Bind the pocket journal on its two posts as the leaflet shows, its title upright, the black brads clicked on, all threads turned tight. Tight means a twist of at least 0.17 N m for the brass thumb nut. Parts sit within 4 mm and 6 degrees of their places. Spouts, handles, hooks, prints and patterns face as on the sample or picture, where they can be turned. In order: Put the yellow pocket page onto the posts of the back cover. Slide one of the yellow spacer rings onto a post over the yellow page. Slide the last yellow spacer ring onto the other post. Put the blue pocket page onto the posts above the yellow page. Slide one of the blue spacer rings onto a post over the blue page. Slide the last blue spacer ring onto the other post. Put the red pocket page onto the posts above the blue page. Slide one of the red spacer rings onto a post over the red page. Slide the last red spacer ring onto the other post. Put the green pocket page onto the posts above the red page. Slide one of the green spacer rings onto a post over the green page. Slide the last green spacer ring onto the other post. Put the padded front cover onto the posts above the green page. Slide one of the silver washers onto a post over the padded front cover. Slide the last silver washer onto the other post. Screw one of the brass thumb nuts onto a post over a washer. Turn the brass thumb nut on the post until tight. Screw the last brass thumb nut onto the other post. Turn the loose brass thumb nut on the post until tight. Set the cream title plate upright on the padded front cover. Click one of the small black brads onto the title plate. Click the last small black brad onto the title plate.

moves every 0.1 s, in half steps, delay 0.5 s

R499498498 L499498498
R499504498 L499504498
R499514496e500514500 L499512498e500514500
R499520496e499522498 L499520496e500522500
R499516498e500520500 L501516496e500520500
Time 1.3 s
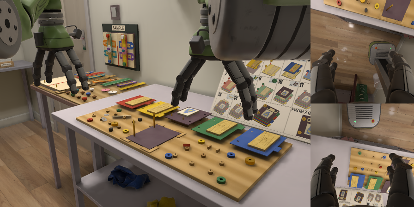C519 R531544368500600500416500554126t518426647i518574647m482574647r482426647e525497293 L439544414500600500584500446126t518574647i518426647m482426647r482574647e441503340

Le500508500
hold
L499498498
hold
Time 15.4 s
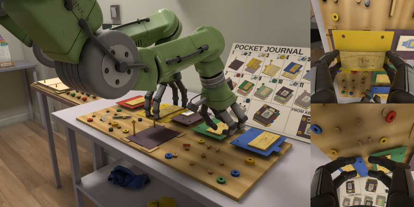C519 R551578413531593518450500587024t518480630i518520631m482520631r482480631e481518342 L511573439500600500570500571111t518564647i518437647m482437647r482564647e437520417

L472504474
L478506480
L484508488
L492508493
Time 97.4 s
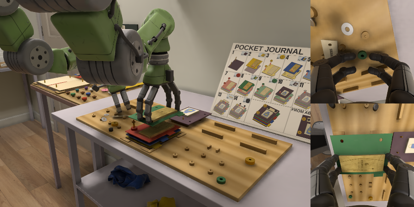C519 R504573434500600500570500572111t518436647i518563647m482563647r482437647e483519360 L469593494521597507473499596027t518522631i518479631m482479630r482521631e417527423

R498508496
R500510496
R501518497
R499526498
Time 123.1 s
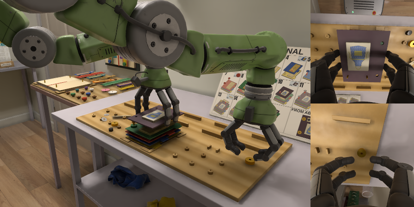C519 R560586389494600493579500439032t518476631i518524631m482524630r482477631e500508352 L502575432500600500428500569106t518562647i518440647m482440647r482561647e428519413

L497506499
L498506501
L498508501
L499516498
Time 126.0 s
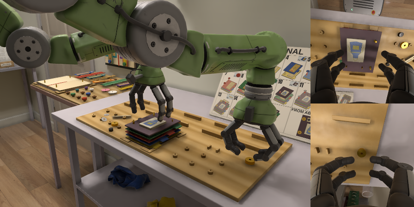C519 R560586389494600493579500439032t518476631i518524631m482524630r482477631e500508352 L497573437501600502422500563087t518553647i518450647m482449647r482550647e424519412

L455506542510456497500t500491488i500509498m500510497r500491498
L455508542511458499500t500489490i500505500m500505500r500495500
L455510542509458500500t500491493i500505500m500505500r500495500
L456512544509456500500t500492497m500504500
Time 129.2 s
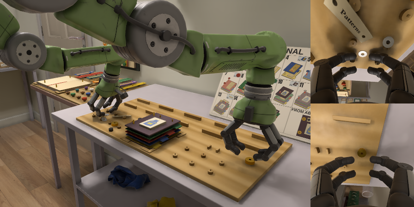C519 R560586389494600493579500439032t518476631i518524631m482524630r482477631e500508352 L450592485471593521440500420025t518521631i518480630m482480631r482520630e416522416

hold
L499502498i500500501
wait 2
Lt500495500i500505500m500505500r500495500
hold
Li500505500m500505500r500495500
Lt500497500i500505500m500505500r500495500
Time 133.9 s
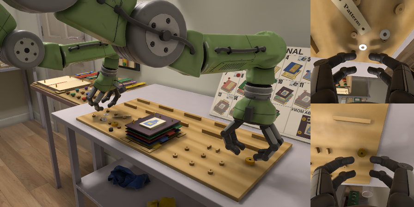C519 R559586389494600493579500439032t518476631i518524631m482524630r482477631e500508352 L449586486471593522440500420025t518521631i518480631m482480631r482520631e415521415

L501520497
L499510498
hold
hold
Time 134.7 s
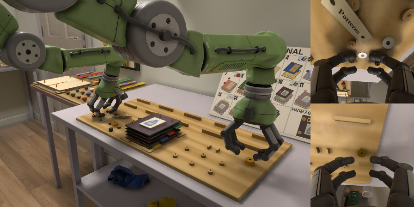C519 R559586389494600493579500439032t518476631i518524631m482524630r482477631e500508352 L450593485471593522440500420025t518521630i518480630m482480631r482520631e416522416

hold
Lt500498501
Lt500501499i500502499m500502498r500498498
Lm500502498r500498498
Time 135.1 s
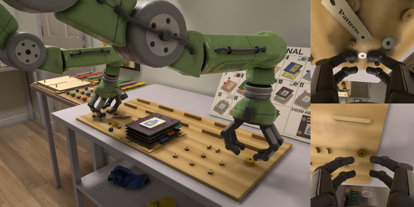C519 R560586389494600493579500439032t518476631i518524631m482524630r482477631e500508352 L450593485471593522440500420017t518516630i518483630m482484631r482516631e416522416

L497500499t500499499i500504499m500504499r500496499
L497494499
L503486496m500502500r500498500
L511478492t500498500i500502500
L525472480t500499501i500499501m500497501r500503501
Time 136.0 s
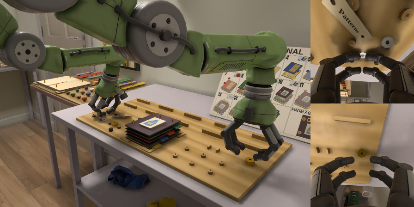C519 R560586389494600493579500439032t518476631i518524631m482524630r482477631e500508352 L450592485471593522440500420008t518513630i518489630m482491629r482509629e415522416

L508496494497500499500
hold
hold
L488502507498504496500t500501500i500499500m500499500r500501500
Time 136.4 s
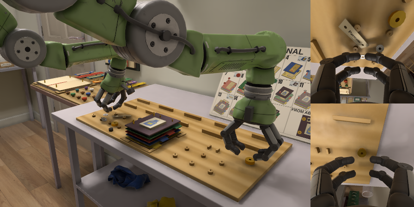C519 R559586389494600493579500439032t518476631i518524631m482524630r482477631e500508352 L459585479471593522440501420008t518512630i518488630m482489630r482511630e417520415

L478504514496510493500t500506500i500493500m500493500r500507500
L465510523493516490500t500509500i500491500m500491500r500509500
L454514533489520488500t500507500
L449520536488520486500
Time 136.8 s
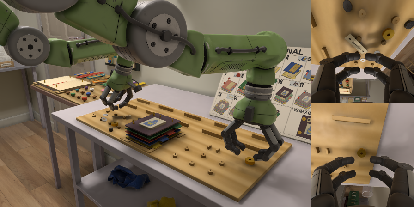C519 R560586389494600493579500439032t518476631i518524631m482524630r482477631e500508352 L463583476471593521440500420008t518512630i518488630m482488630r482512630e419519416

L453522534489520488500
L465522523491516491500
L478520514494510494500
L490518507
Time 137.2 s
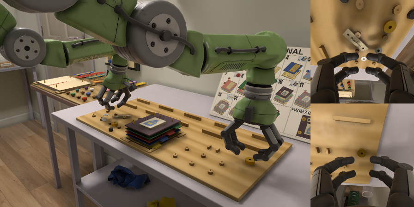C519 R560586389494600493579500439032t518476631i518524631m482524630r482477631e500508352 L459584479477595520435500424019t518518631i518483630m482483630r482517630e416520415

L496518500
L499512498
hold
hold
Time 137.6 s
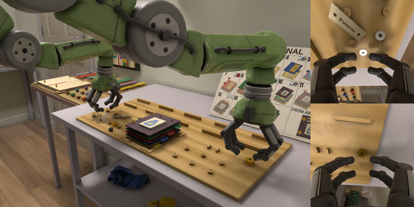C519 R559586389494600493579500439032t518476631i518524631m482524630r482477631e500508352 L450589486487598514425500434026t518521630i518479631m482479630r482521631e413521415

hold
L499500498
L500504496
hold
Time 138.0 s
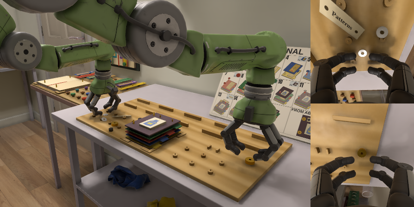C519 R560586389494600493579500439032t518476631i518524631m482524630r482477631e500508352 L449593487489599513424500435026t518521631i518479631m482479630r482521631e413522415

L499504498
hold
hold
hold
Lt500494500i500505500m500505500r500495500
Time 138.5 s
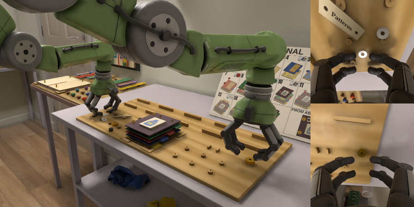C519 R559586389494600493579500439032t518476631i518524631m482524630r482477631e500508352 L449593486489598513424500435026t518521631i518479631m482479630r482521631e413522415

hold
Li500505500m500505500r500495500
Lt500497500i500505500m500505500r500495500
Lm500504500r500496500
Lt500501500i500501500
Lt500500499i500503498m500502499r500498499
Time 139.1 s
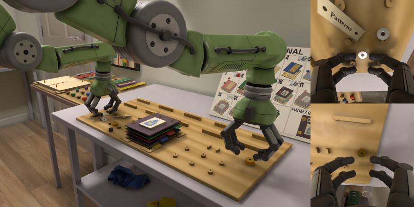C519 R559586389494600493579500439032t518476631i518524631m482524630r482477631e500508352 L449594486489598513424500435024t518520630i518480630m482480630r482520631e413522415

Lt500499498i500504497m500502498r500498498
Lt500497499i500505498m500504498r500496498
Lm500503499
hold
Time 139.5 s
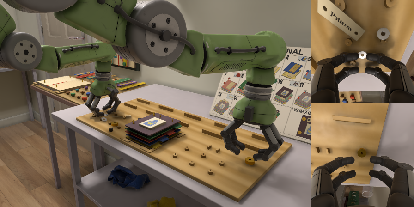C519 R559586389494600493579500439032t518476631i518524631m482524630r482477631e500508352 L449594486489598513424500435014t518515631i518485631m482486630r482514631e413522415

hold
L499498498
L499494498
L499488498
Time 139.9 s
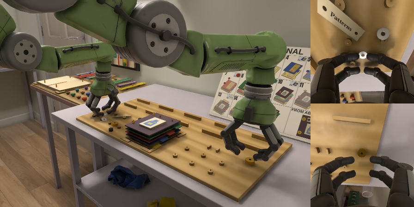C519 R559586389494600493579500439032t518476631i518524631m482524630r482477631e500508352 L449594486489598513424500435014t518516630i518486630m482489629r482511629e413522415

L499484498
L508480494
L519476485
L538474473
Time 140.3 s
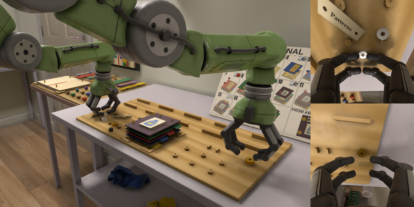C519 R559586389494600493579500439032t518476631i518524631m482524630r482477631e500508352 L449593486489598513424500435014t518516631i518486631m482491629r482509628e413522415

L554472462
L569470452
L579470444
L586472440
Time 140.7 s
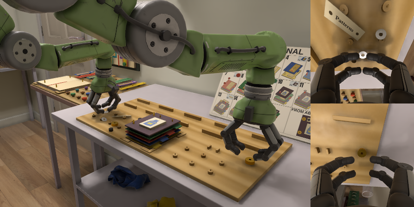C519 R559586389494600493579500439032t518476631i518524631m482524630r482477631e500508352 L451590485489598513424500435014t518516631i518486631m482491629r482509628e413521414

L586472440498500501500
L586472440
L584474441
L578478447
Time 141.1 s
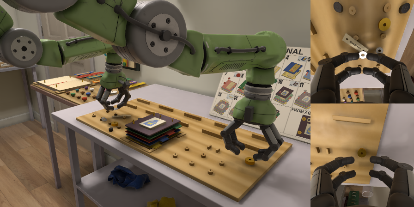C519 R559586389494600493579500439032t518476631i518524631m482524630r482477631e500508352 L463584477489598514424500435014t518516631i518486631m482491629r482509628e414520414

L564480454
L547486466
L531490477
L514494488
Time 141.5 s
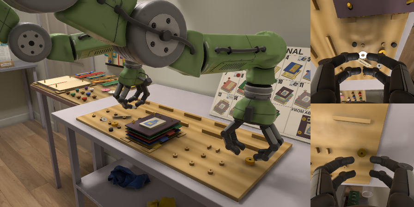C519 R560586389494600493579500439032t518476631i518524631m482524630r482477631e500508352 L482578464488598514424500435014t518516631i518486631m482491629r482509628e421517416

hold
hold
L498500501
L500502500
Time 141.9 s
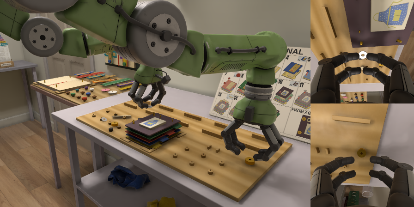C519 R560586389494600493579500439032t518476631i518524631m482524630r482477631e499508352 L494575456488598514424500435014t518516631i518486631m482491629r482509628e430513417

L506510494
L508518489501500497500
L506516490
L503512496
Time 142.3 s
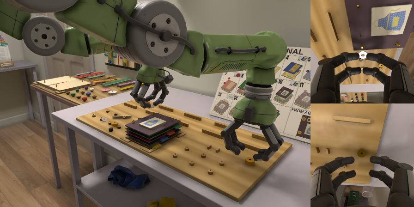C519 R560586389494600493579500439032t518476631i518524631m482524630r482477631e499508352 L496575455488598513424500435014t518516631i518486631m482491629r482509628e432513417

L497510499
L496508500
Re501498502 L498506501e503510501
L500508500
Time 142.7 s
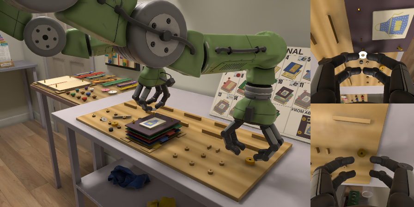C519 R560586389494600493579500439032t518476631i518524631m482524630r482477631e499508352 L497577454489598513424500435014t518516631i518486631m482491629r482509628e432513417

L497510499
L497510499
L497508499
hold
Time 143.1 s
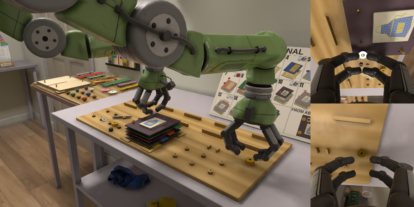C519 R560586389494600493579500439032t518476631i518524631m482524630r482477631e499508352 L497579453489598513424500435014t518516631i518486631m482491629r482509628e432514417

hold
L497498499i500503499
Lt500499500i500501500
L497496499t500501500i500499500m500499500r500501500
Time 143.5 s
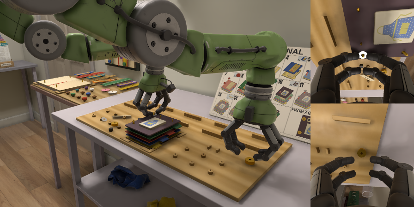C519 R560586389494600493579500439032t518476631i518524631m482524630r482477631e500508352 L497582453489598513424501435014t518516631i518486631m482491629r482509628e432516417

L496494500t500502500m500498500r500502500
L486490503502496504500t500503500i500497500m500497500r500503500
L471488509505492504500t500505500i500494500m500491501r500509501
L448492517508484507500t500503500m500491502r500509502
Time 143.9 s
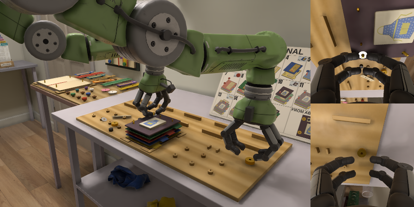C519 R560586389494600493579500439032t518476631i518524631m482524630r482477631e500508352 L497582453489599513424501435014t518516631i518486631m482491629r482509628e432516417

L426498526511476512500
L408504531513472516500r500504501
L397508537515468519500
L393512537516466521500m500499500
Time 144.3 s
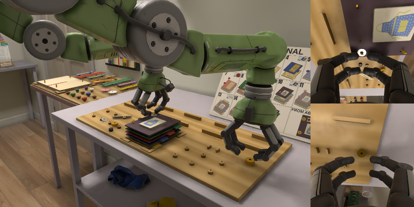C519 R560586389494600493579500439032t518476631i518524631m482524630r482477631e500508352 L496580454487598514425500433018t518518631i518484631m482489629r482511628e432515417

L394514539514468522500
L403516534510470519500
L416514529509474518500
L437510522508480514500
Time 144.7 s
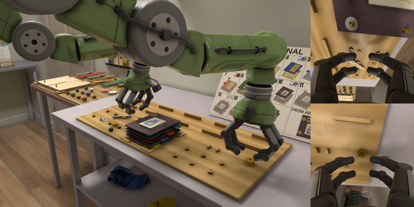C519 R560586389494600493579500439032t518476631i518524631m482524630r482477631e500508352 L479580460476595519438500421025t518521631i518480631m482481630r482519630e425516415

L456506515506486511500
L477502508
L492500502501498502500
hold
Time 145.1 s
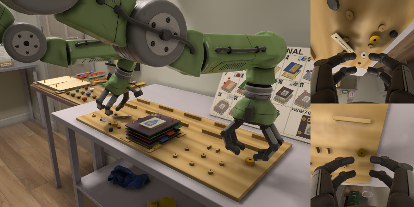C519 R560586389494600493579500439032t518476631i518524631m482524630r482477631e500508352 L457583468459589519458500409025t518520631i518479631m482480630r482520630e419516415

hold
L499508498494518489500
L499518498492532481500
L498522496494524485500
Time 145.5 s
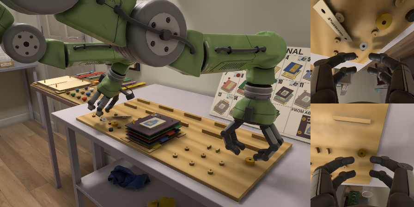C519 R560586389494600493579500439032t518476631i518524631m482524630r482477631e500508352 L449585471452586518466500406025t518520631i518479631m482480630r482520630e418517415

L498520496
L499520498
L500518500
L500510500
hold
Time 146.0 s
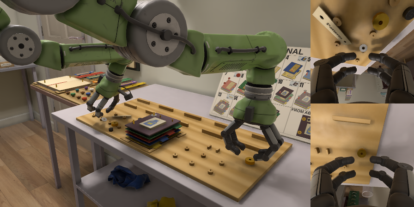C519 R560586389494600493579500439032t518476631i518524631m482524630r482477631e500508352 L450587471460589520456500410025t518520631i518479631m482480630r482520630e414518412

hold
hold
Lt500497499i500503499m500503500r500498500
Lt500494499i500505499m500505500r500495500
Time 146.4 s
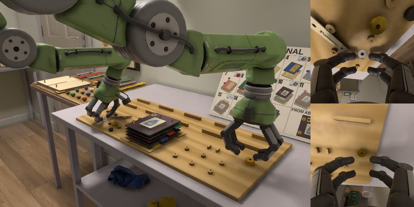C519 R559586389494600493579500439032t518476631i518524631m482524630r482477631e500508352 L450591470463590520452500412025t518520631i518479631m482480630r482520630e413519412

Lt500495500i500505500
Lt500497500i500505500m500505500r500495500
Lt500498500i500504500m500504500r500496500
Lt500501500i500501500m500501500r500499500
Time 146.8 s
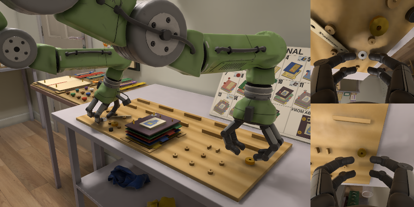C519 R559586389494600493579500439032t518476631i518524631m482524630r482477631e500508352 L450591470463590521452500412025t518520631i518479631m482480630r482520630e413519411

Lt500500499i500502499m500501499r500499499
Li500502498
Lt500498499i500504498m500503499r500497499
hold
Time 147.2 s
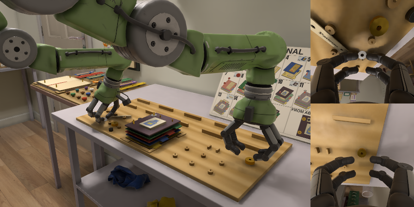C519 R560586389494600493579500439032t518476631i518524631m482524630r482477631e500508352 L450591470463590520452500412015t518515631i518484631m482485630r482515630e413519412

Li500503499
hold
L500498500
L500496500
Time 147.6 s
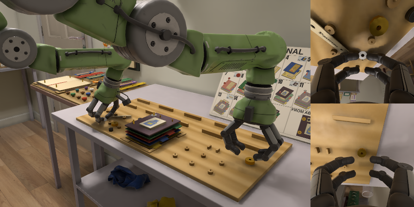C519 R559586389494600493579500439032t518476631i518524631m482524630r482477631e500508352 L450591470463590520452500412014t518516630i518486630m482487630r482513630e413519412

L499492498
L500488496
L505480493499500498500
L512474484497500495500
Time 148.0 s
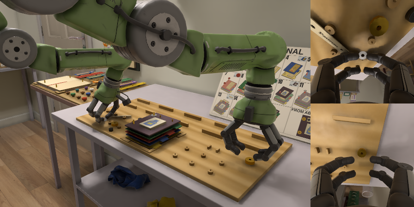C519 R560586389494600493579500439032t518476631i518524631m482524630r482477631e500508352 L450591470463590520452500412014t518516631i518486630m482489629r482511629e413519412

Re501498502 L524472469494500489500e492498493
L535470452492500484500
L548468438489500479500
L558468426485500476500
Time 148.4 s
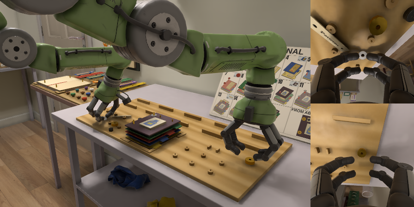C519 R560586389494600493579500439032t518476631i518524631m482524630r482477631e500508352 L450590470463590520452500412014t518516631i518486630m482490629r482511629e413519411

L562470421484500474500
L560474422483500473500
L555478430484500475500
L547484439487500480500
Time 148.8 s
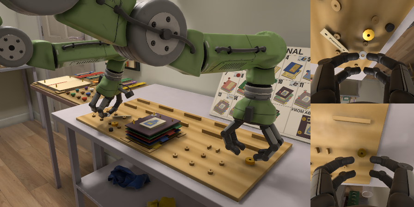C519 R559586389494600493579500439032t518476631i518524631m482524630r482477631e500508352 L455584464469594517452500412014t518516631i518486630m482490629r482511629e411518410

L535488454492498484500
L524492469493498488500
L511496483
L502498495
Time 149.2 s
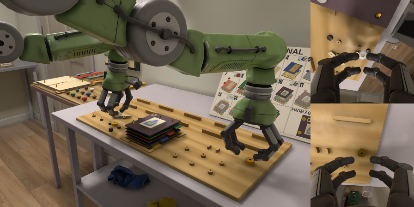C519 R560586389494600493579500439032t518476631i518524631m482524630r482477631e500508352 L469578448487599508452500412014t518516631i518486630m482490629r482511629e408515408

hold
hold
Re503488501 L505504497e505490502
L511508494499500498500e509492504
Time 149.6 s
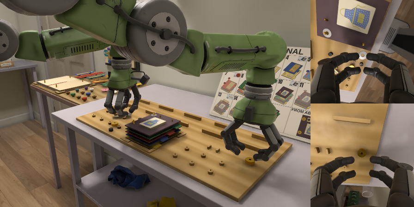C519 R560586389494600493579500439032t518476631i518524631m482524630r482477631e500508352 L477576438499600501452500412014t518516631i518486630m482490629r482511629e407514407

L512510493e511498503
L511512492e509504504
L507508496e506504503
L502508499
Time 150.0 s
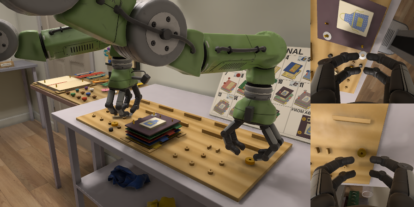C519 R560586389494600493579500439032t518476631i518524631m482524630r482477631e500508352 L478576437500600500452500412014t518516631i518486630m482490629r482511629e407514407

L497510499
L497510499
L497508499
L499508498
